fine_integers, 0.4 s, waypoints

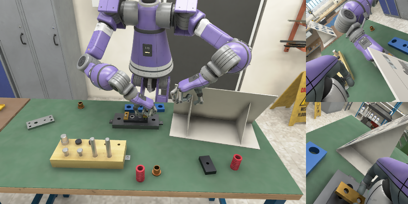R 382 64 50, -2 1 -100, -19 98 1, 8, tips 19 31 106, 18 62 107, 6 45 62, -10 44 55. L 459 240 198, 0 0 -100, -9 100 0, 35, tips 15 -13 110, 15 -81 111, 7 -44 75, -10 -41 66. Base. Camera 1128 222 632, -83 -14 -55, -18 98 3
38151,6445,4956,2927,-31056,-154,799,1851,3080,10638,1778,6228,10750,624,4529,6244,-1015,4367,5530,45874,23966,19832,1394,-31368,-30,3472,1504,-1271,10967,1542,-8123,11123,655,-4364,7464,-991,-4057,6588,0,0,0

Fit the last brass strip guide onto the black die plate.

38145,6441,4540,2918,-31044,-122,0,1847,4243,10101,1994,4945,10065,624,4454,6278,-1014,4375,5532,45895,23950,19806,1421,-31372,-40,3496,1453,-1259,11030,1546,-8109,11120,656,-4365,7475,-990,-4058,6558,3,-24,0
